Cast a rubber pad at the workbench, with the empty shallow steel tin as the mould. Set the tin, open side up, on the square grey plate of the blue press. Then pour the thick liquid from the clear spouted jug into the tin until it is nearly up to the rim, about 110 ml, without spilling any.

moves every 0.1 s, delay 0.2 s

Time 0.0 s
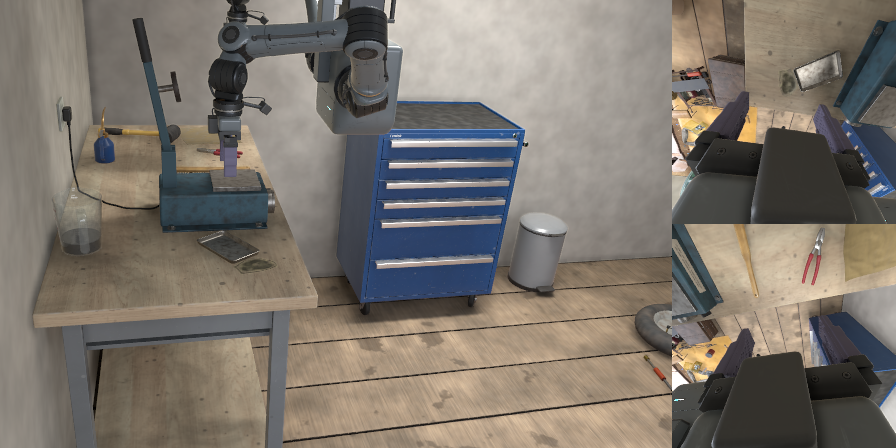C525 R425617799500600500476500597094e481544851 L447639607500600500475500597094e521556608

hold
B500502500
B499507501
B498514503
B498522505
B497530506
B496536507
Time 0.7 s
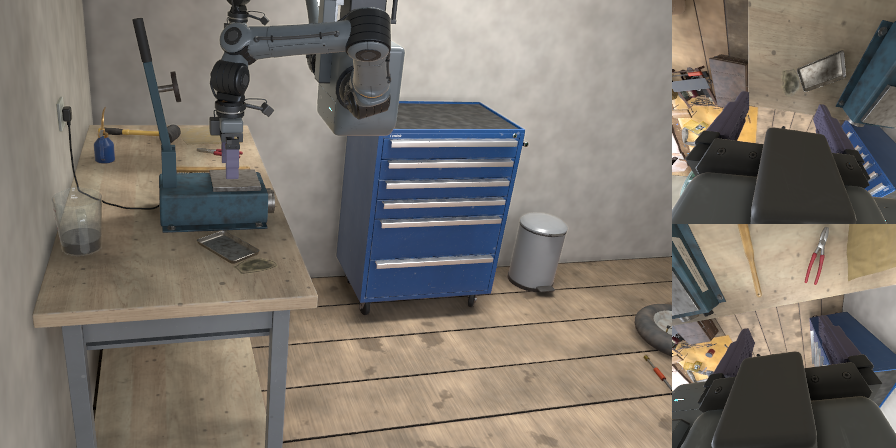C525 R426616795500600500475500597094e481544848 L450639603500600500475500597094e522556605

B495542509
B495547510
B494552511
B493557511
B493561512
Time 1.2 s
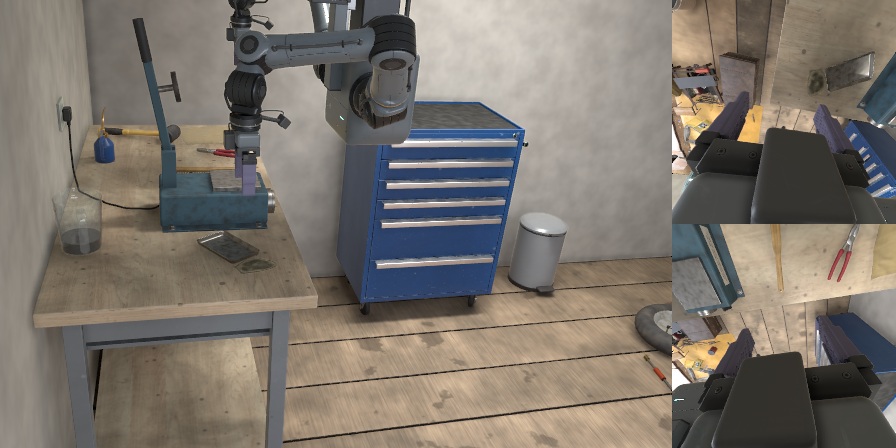C525 R433616767500600500472500596094e487544821 L464639576500600500471500596094e537556580

B493565513
B492567514
B491569514
B491570515
B492570515
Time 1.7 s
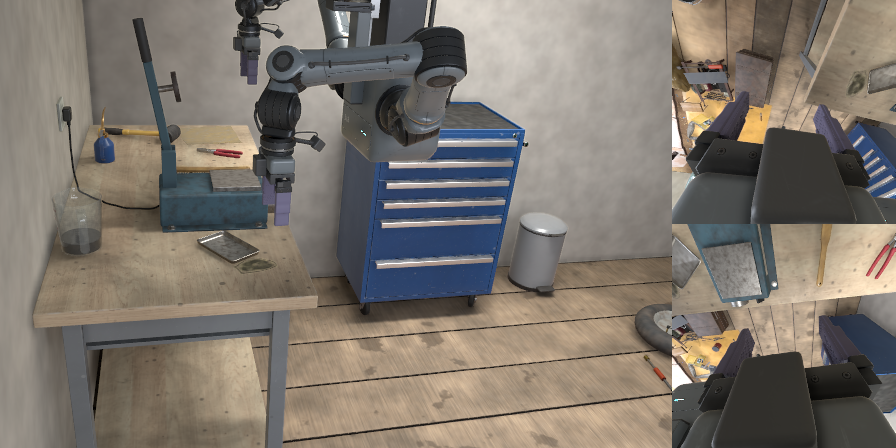C525 R445616729500600500467500594094e496544786 L486639540500600500466500594094e559556548

B492570514
B492569514
B492567514
B492564513
B493561512
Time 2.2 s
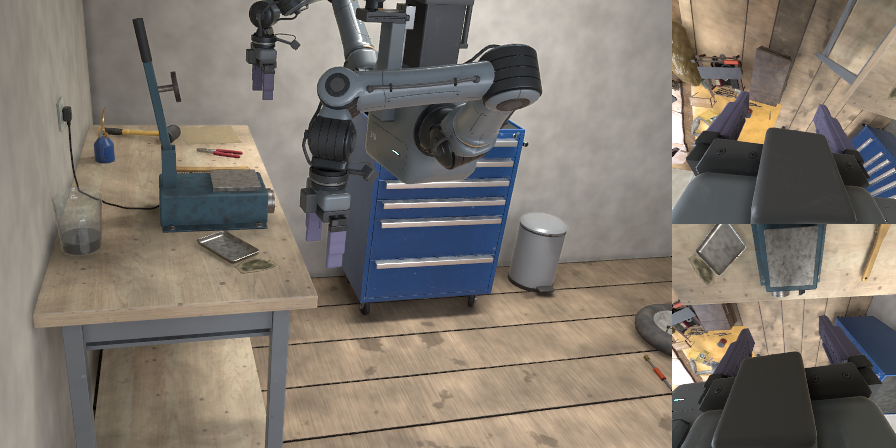C525 R460617689500600500462500592094e508544748 L511639502500600500461500592094e584556514

B494557512
B494552511
B494547510
B495542508
B496536507
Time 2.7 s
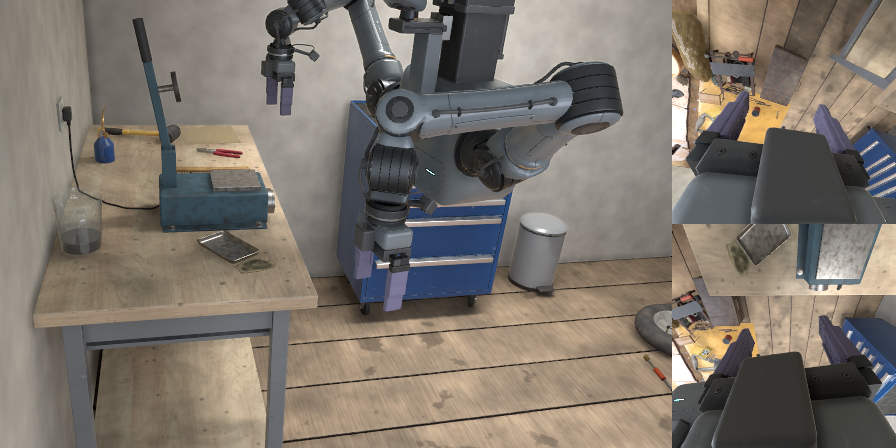C525 R474617657500600500458500591094e519544719 L533639473500600500457500590094e605556488

B497529506
B498522505
B499515503
B499508502
hold
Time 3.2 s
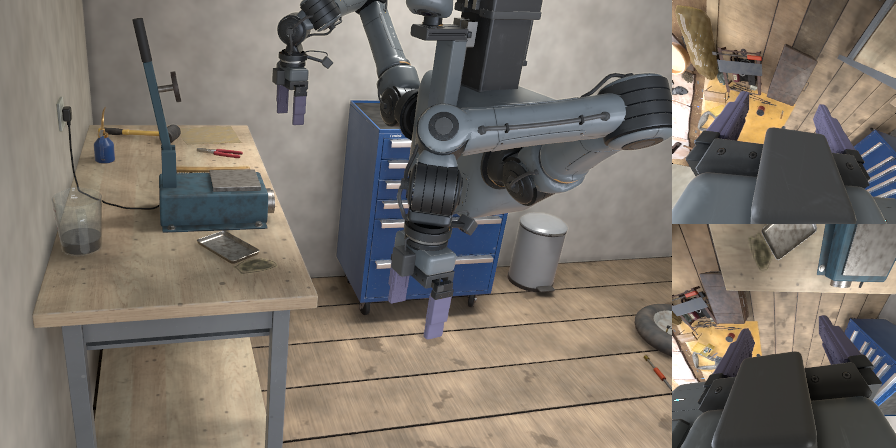C525 R481617642500600500456500590094e525544705 L544639459500600500455500589094e615556476

hold
hold
hold
hold
hold
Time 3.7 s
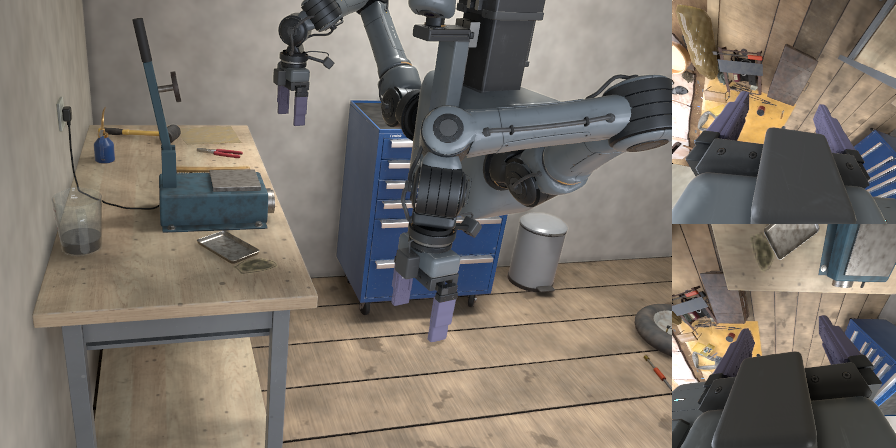C525 R481617642500600500456500590094e525544704 L544639459500600500455500589094e616556476

R498501501500499500492
R495503502500497500485
R492505504500494500500
R488506506500492500477
R484508507500489500500
R481510509500486500493
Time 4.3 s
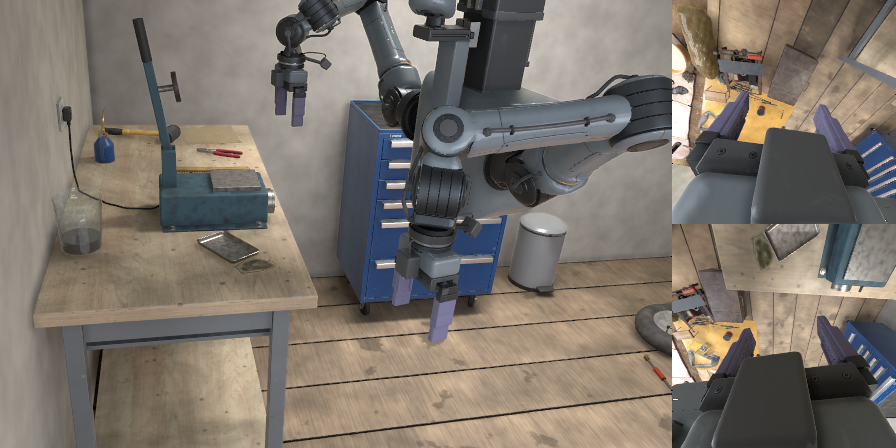C525 R478618643500600500450500586075e523544704 L544639459500600500455500589094e616556476

R478512510500484500500
R475513511500483501492
R474513512500483501500
R475513512500483500492
R475514511500482500500
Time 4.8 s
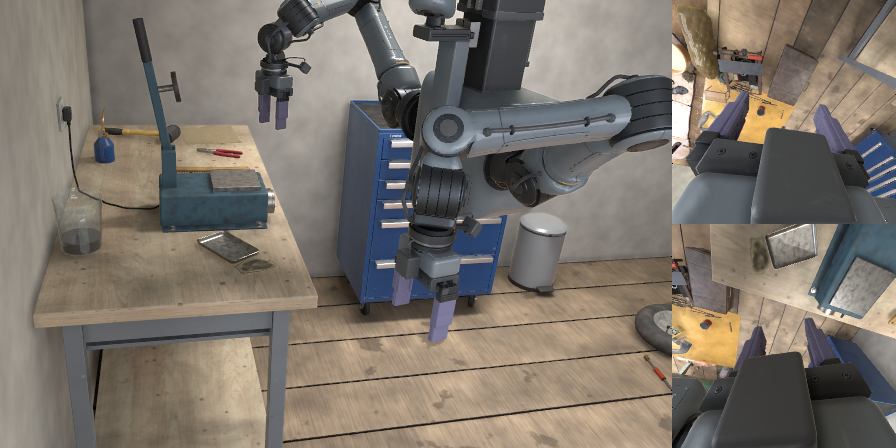C525 R466624648500600500427500569056e518545702 L544639459500600500455500589094e616556476

R475514511500482501493
R474513512500483501500
R475513512500483500493
R475513511500482501500
R475514511500482501500e483510497
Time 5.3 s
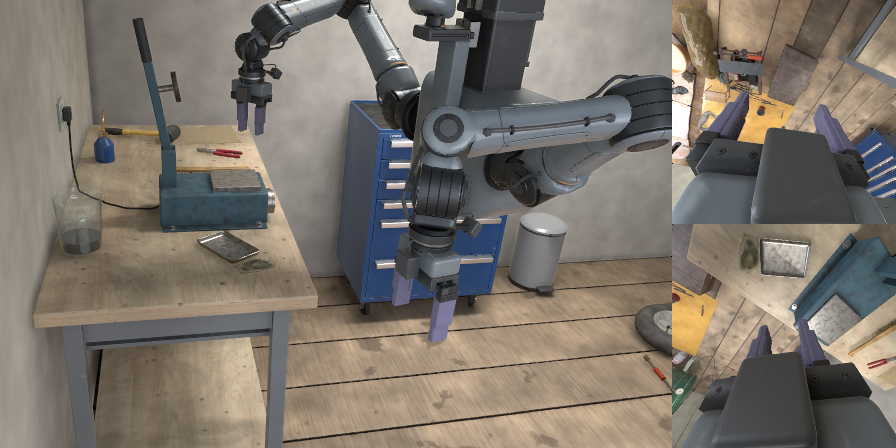C525 R452632654500600500409501541035e511546697 L544639459500600500455500589094e616556476

R478516510500483501500e482512498
R482519507500483500500e486509496
R487522504500482500500e488507496
R492525501500482501500
R498530497500483501500
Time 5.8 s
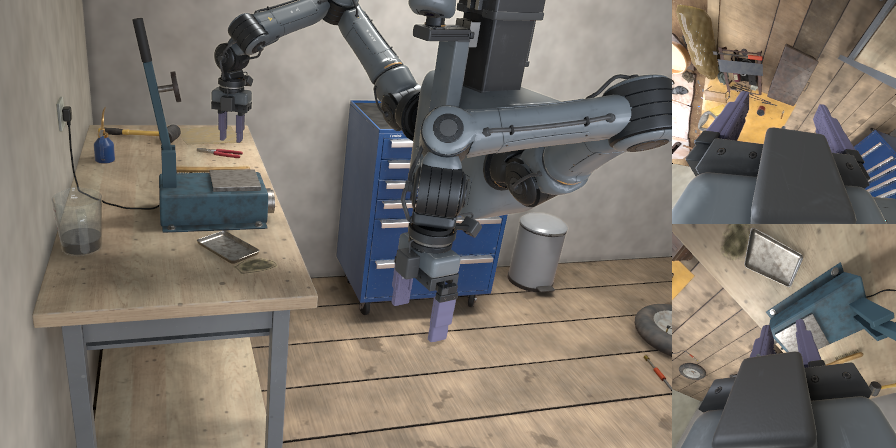C525 R440641658501600500400501508034e503551694 L544639459500600500455500589094e616556476

R503534494500483500500
R507536492500483500500
R509537491500483501500
R509538490500482501500
R509538490500482500500
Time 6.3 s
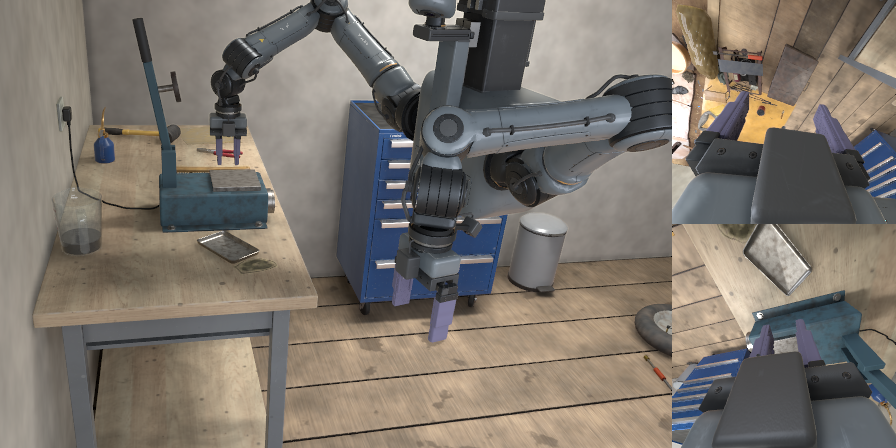C525 R441659656500600500403500475034e497557694 L544639459500600500455500589094e616556476

R510537490500483500500
R510537490500483500500
R510538491500483500500
R508537491499484500500
R507533492499486500500
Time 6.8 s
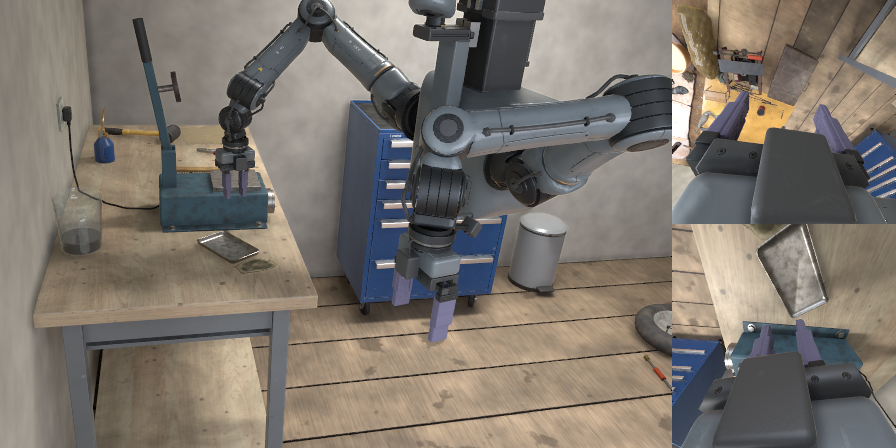C525 R446680650500600500417501444034e489564689 L544639459500600500455500589094e616555476

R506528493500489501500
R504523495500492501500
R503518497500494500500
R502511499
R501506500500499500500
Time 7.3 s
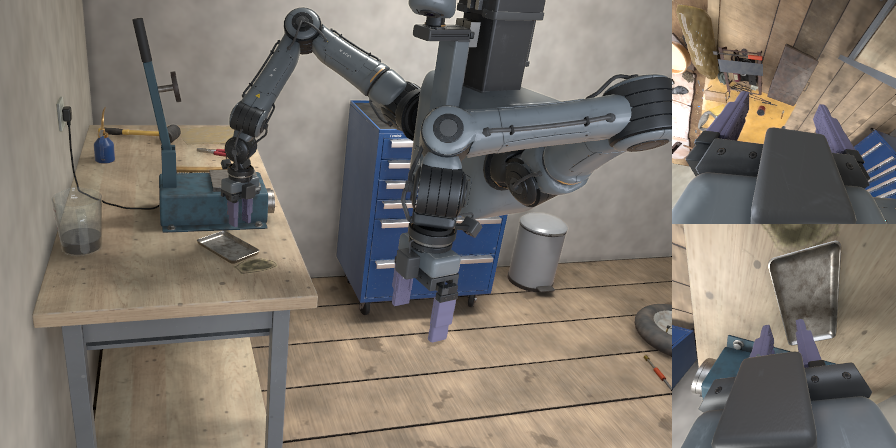C525 R450696647500600500432500427034e483571684 L544639459500600500455500589094e616555476

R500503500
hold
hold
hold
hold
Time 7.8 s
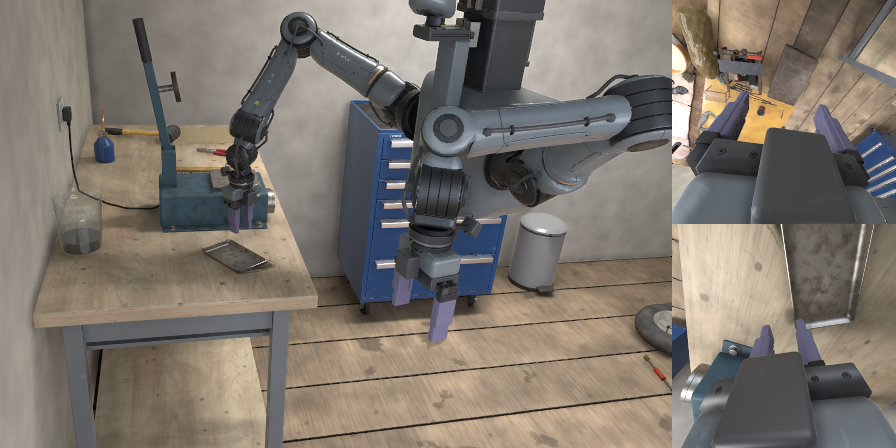C525 R450699647500600500433500426034e482572684 L544639459500600500455500589094e616556476

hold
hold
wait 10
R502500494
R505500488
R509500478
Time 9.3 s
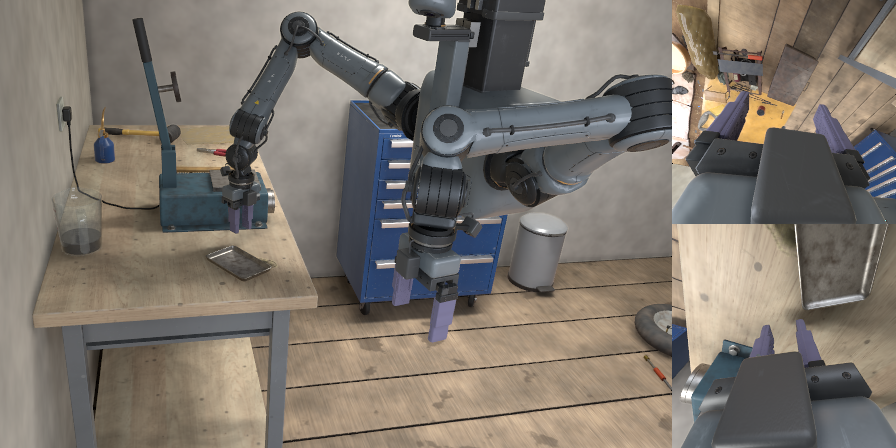C525 R450699647500600500433500426034e482572683 L544639459500600500455500589094e616556476

R512500471e494506492
R514501466e492508490
R514502467e492503484
R512505471
R509511479e491512488
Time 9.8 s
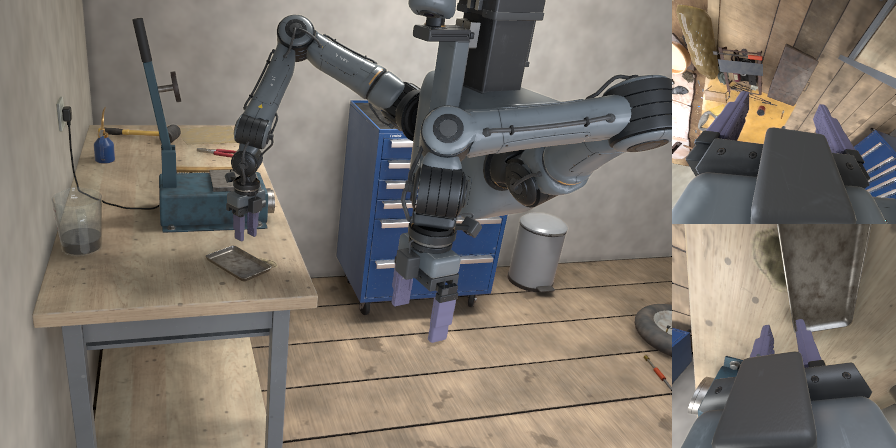C525 R457699633500600500433500426034e478574676 L544639459500600500455500589094e616556476

R505516488499500500500e492519497
R502519496e493518499
R500517500
R500514500
R500509500
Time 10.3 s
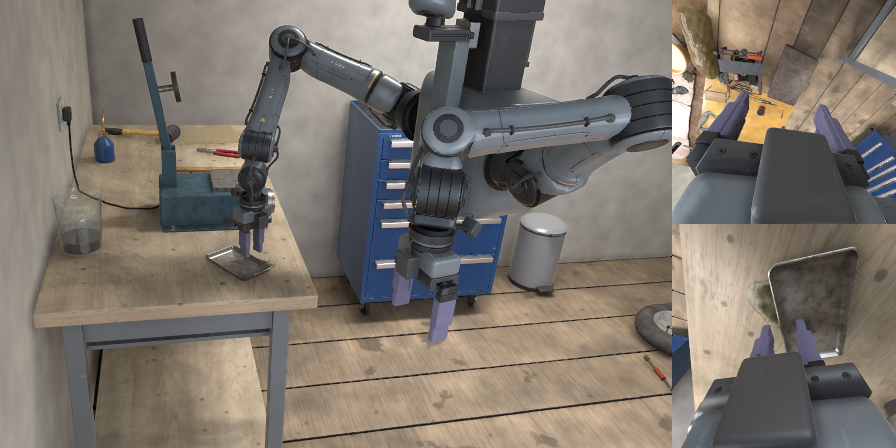C525 R460706625500600500433500426034e475580673 L544639459500600500455500589094e616556476

R500505500
hold
hold
hold
R501501501500500499466
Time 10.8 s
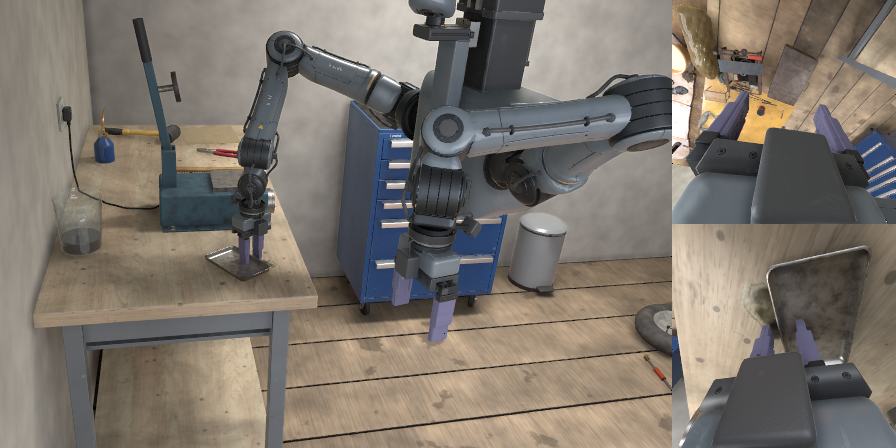C525 R460709625499600499433499426034e474582671 L544639459500600500455500589094e616555476

R501500501
hold
hold
R500498501
R500494502501501500500
R500490506
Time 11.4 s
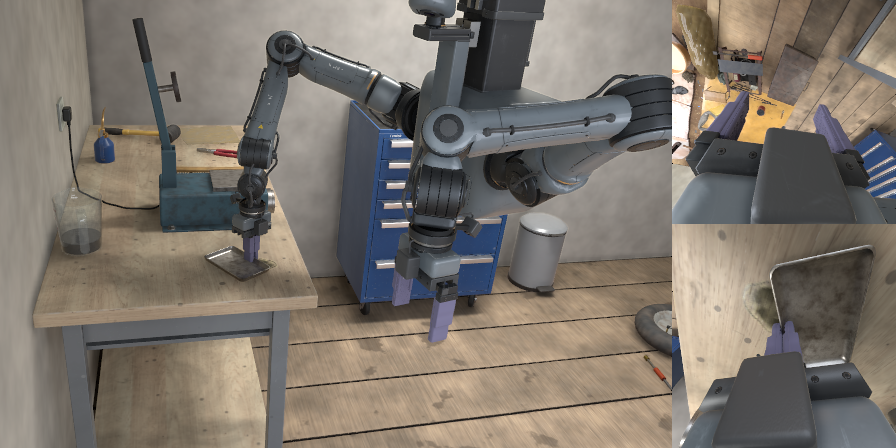C525 R460709625500600499433499426004e474582672 L544639459500600500455500589094e616555476

R498487511501502499500
R495481518501504499500
R494476523502505498500
R490469525501505499500
R488466530500506500500
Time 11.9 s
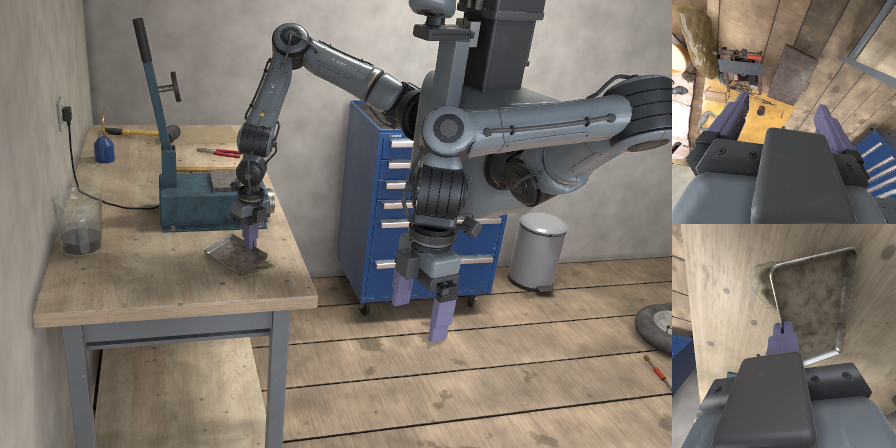C525 R458700632501600500429501430002e478576680 L544639459500600500455500589094e616556476

R487465533500506500500
R487465534500506500500
R486465534500507501500
R487466534500507500500
R488468535501507500500
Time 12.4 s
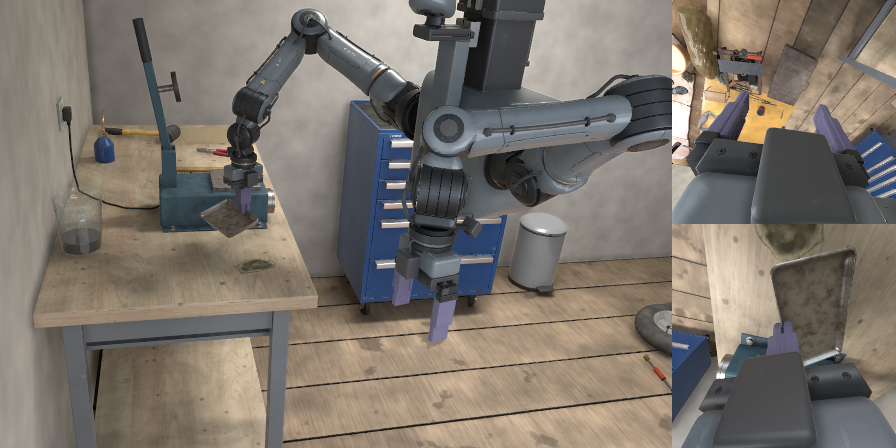C525 R450680649500600500421500439002e490569697 L544639459500600500455500589094e616555476

R488470536501507500500
R492475537500508500500
R496481540500508500500
R501488542501509500500
R504494544501510500500
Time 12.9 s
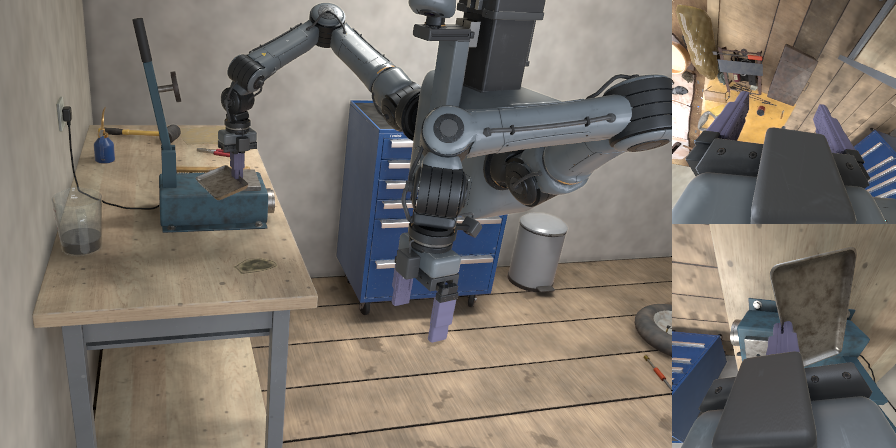C525 R444666669501600500413501450002e501568709 L544639459500600500455500589094e616556476

R507500544500511500500
R510505543500511500500e522503516
R510508538501509500500e519498510
R508508533501508501500e515500509
R506508525500506501500
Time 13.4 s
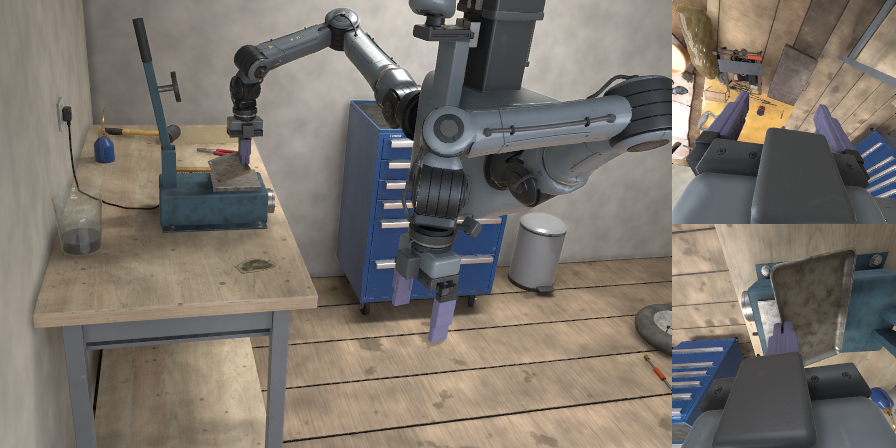C525 R448666693501600500405501468002e512571719 L544639459500600500455500589094e616556476

R504507518500504500500
R502505510
R501503504500501500500
hold
hold
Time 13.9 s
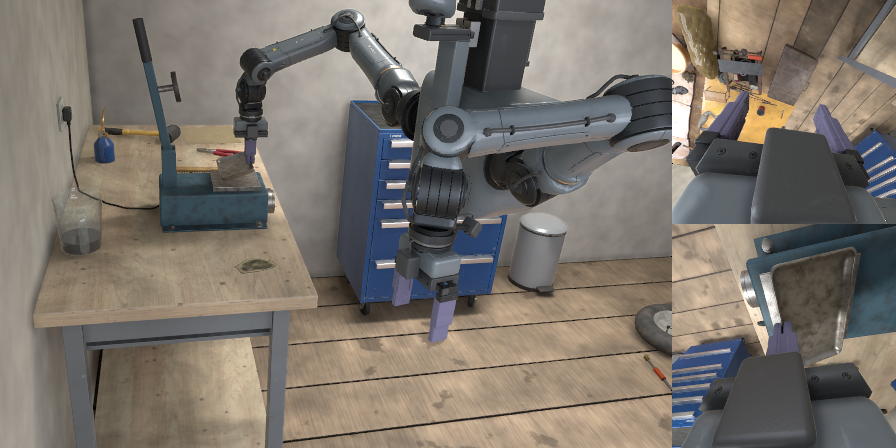C525 R449670702501600500403501475002e515572721 L544639459500600500455500589094e616555476

hold
R499502499
R500506500500500501500
R499510500
R499513499
R499514499501500501500
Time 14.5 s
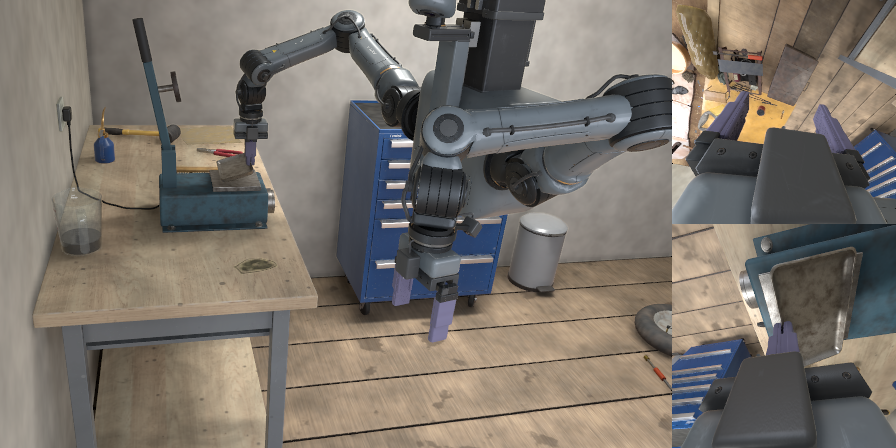C525 R449672702500600500403500475002e514573722 L544639459500600500455500589094e616555476

R499513499
R502513500
R502511500
R502508501501500498500
R503507501501500498525
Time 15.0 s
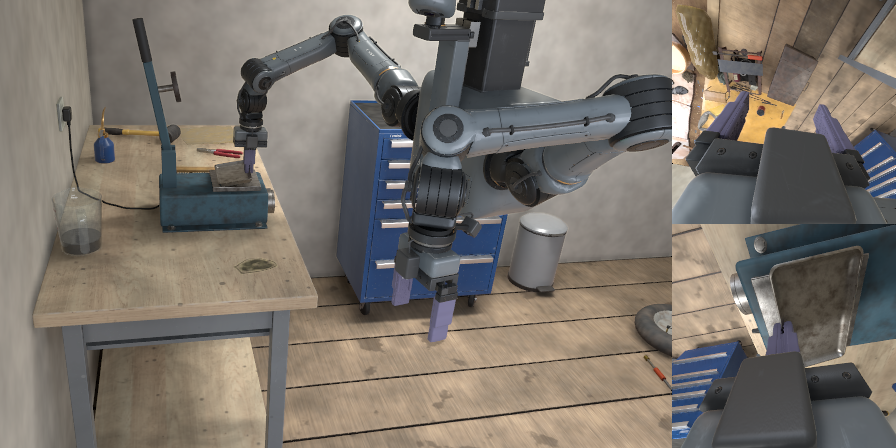C525 R448678701497600500403497475003e514577723 L544639459500600500455500589094e616555476

hold
hold
hold
hold
hold
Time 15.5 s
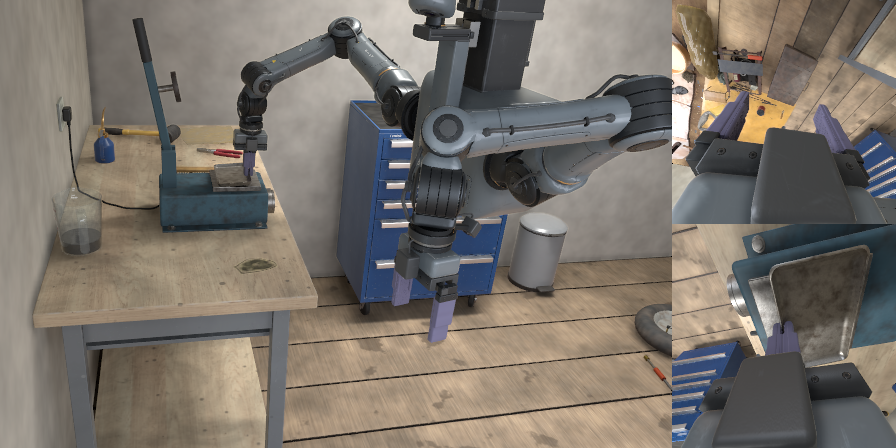C525 R448679701497600500403497475008e514577723 L544639459500600500455500589094e616555476

R500499501500500499500
R500497500
R500493499
R501486498
R501481496
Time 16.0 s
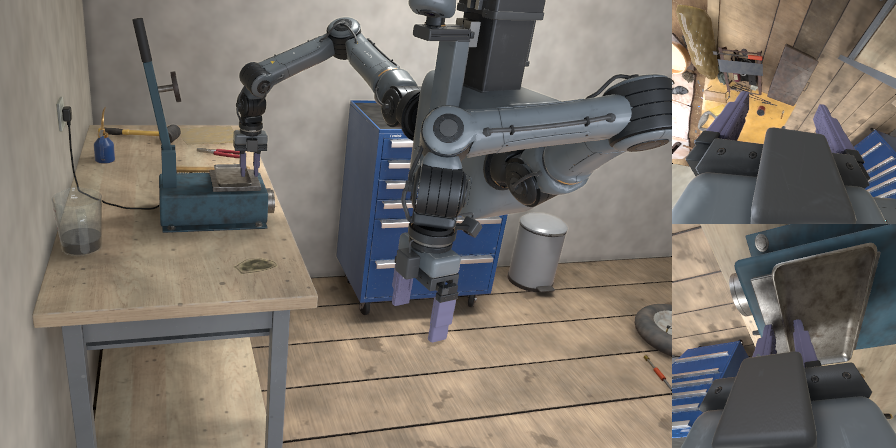C525 R449679701499600500403499475028e513577723 L544639459500600500455500589094e616555476

R502476491
R504473484
R505472476
R506474471
R507477472
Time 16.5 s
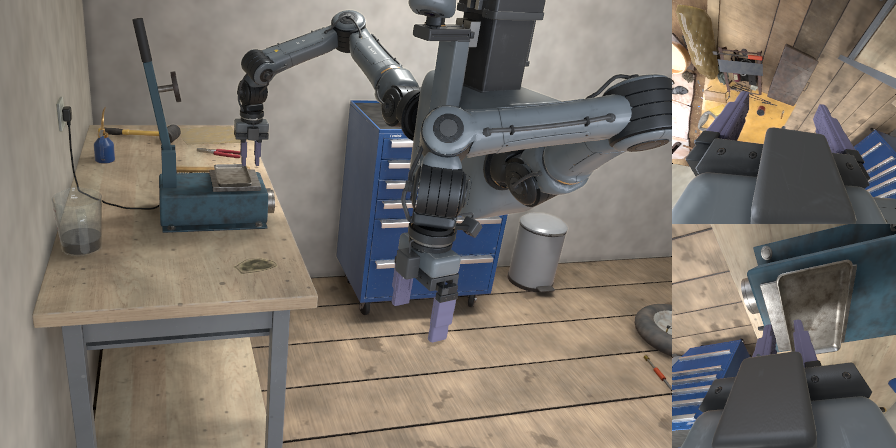C525 R450667696499600500403499475028e516570721 L544639459500600500455500589094e616555476

R506480476e501483490
R504485482e501480488
R502491488e500485491
R501496494e500493496
hold
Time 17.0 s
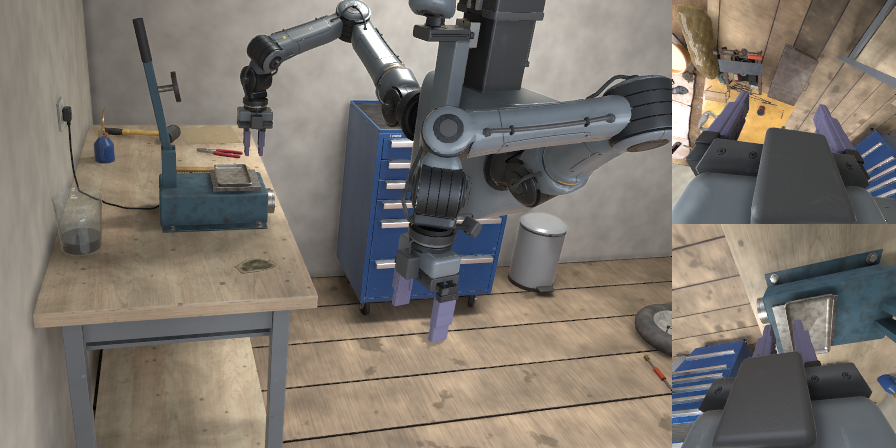C525 R454656684499600501403499475028e516564717 L544639459500600500455500589094e616556476

hold
hold
B501500501
B508502505
B521506512
B535510520
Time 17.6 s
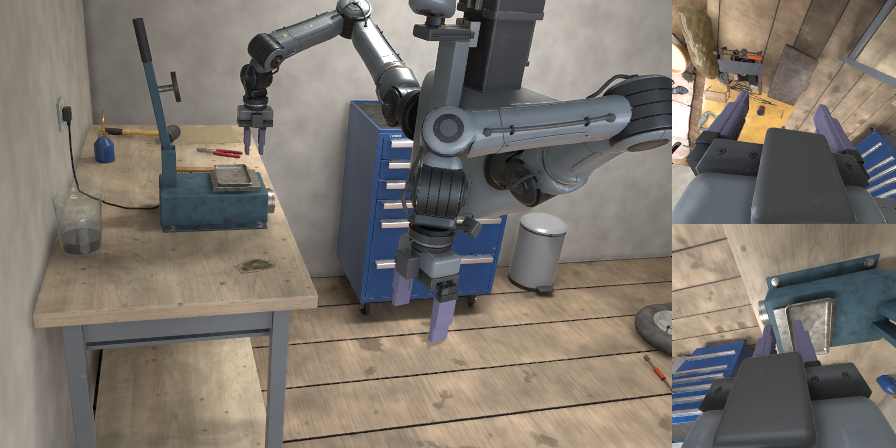C525 R454655682499600500403500475028e515562715 L545639459500600500455500589094e616555475

B546513527
B553516531
B554517532
B550515530
B542512526
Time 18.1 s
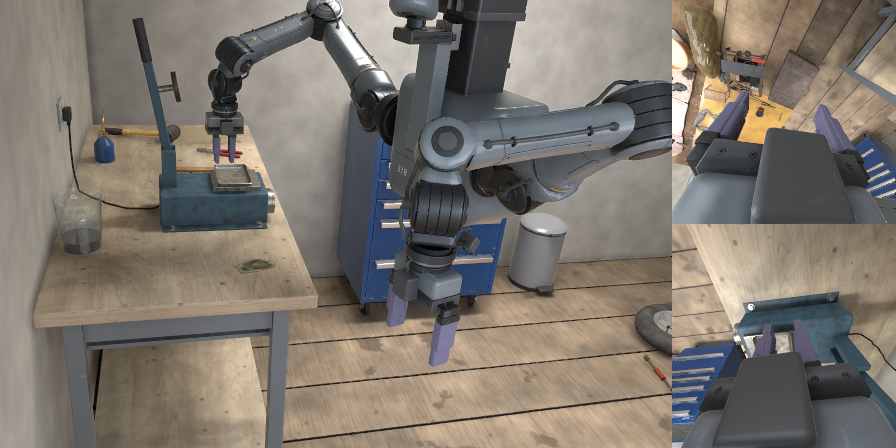C525 R430655652499600500406499466028e485562689 L541639438500600500447500585094e610556460

B531509519
B516505510
hold
hold
hold
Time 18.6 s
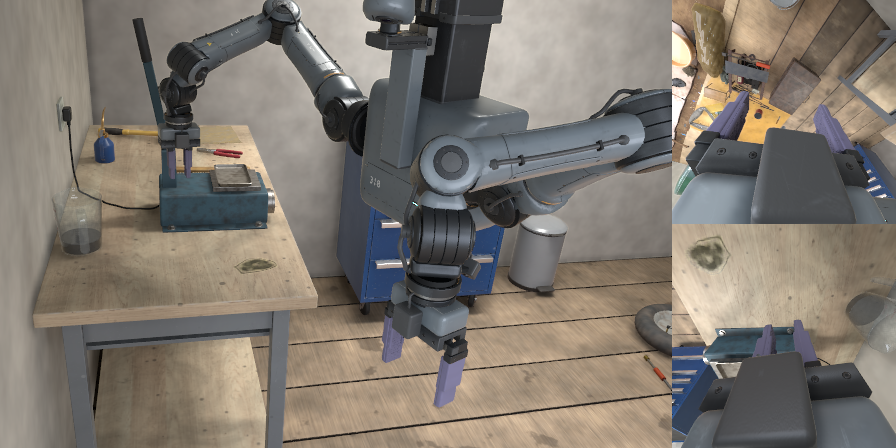C525 R413655627499600500409499459028e469562672 L540639422500600500441500581094e608555451

hold
hold
hold
R496500501500500500504
R492501501500501500508
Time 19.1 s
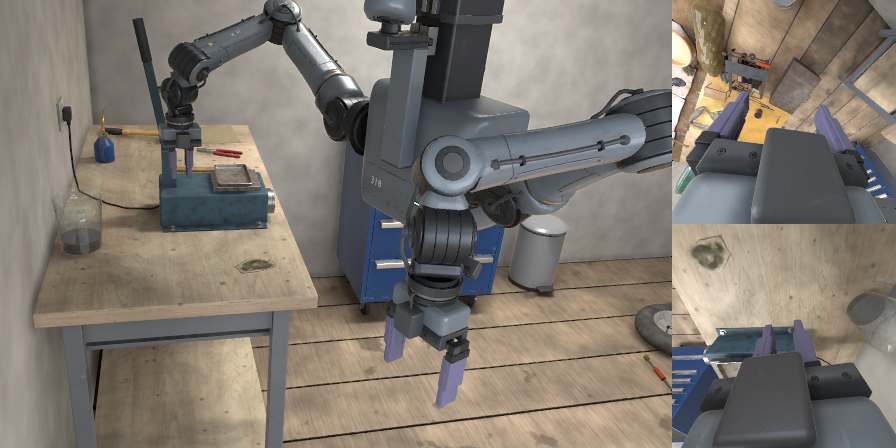C525 R414655629499600500409499460028e470562672 L540639423500600500441500581094e608555452

R486502501
R479503501500502501511
R472505502500503501500
R466506503499503501500
R460506503499504502500
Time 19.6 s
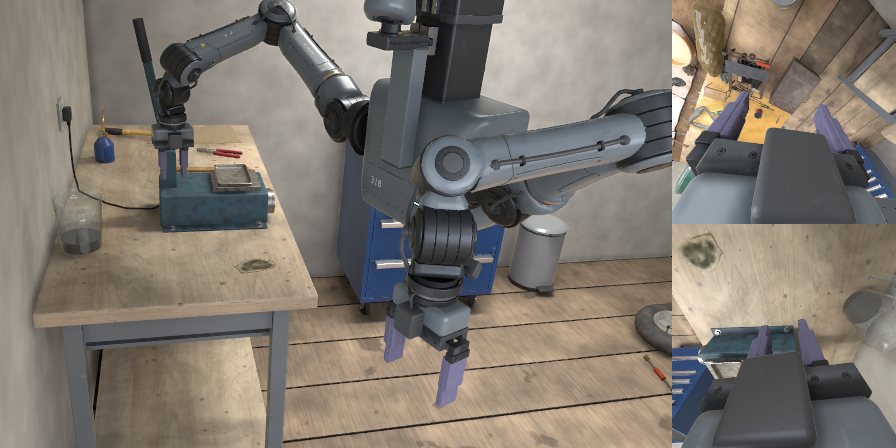C525 R407656629499600500408499462039e465563668 L540639423500600500441500581094e608555452

R457506503500504502500
R456507503500504502500
R456508503499504502500
R458509503499504502500
R460509502500504502500
